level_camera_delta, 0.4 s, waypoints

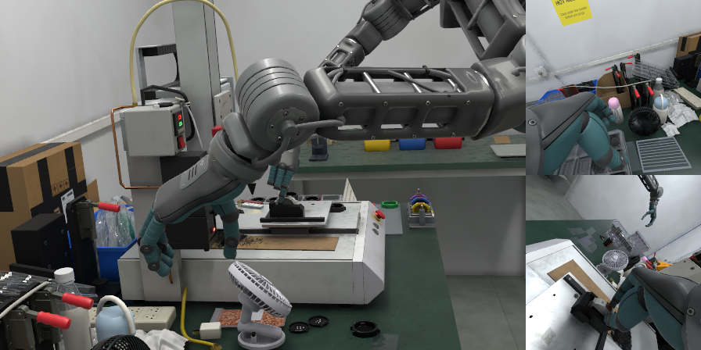R 17 414 1461, -26 96 -3, -16 -7 -98, 3, tips 15 33 124, 16 58 126, 6 43 74, -10 40 66. L -97 261 705, 0 94 33, 100 0 1, 60, tips 15 -9 125, 21 -84 125, 5 -84 125, -13 -85 122. Base. Camera 629, -2 24 97, 100 7 0

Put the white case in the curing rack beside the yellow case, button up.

R500494500500500500497t500506498i501495498m500500497r500500497 L500500500500500500501t500500500i500500500m500500500r500500500 B500500500
